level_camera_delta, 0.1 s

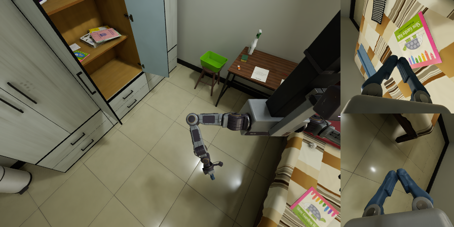R 255 1102 154, 34 75 -57, 20 -65 -73, 0. L 1035 1044 59, -27 75 -61, 20 66 72, 0. Base. Camera 1872, -3 85 53, 100 4 0

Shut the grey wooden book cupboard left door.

R500500500500500500501 L503468514489523503501 B500500500
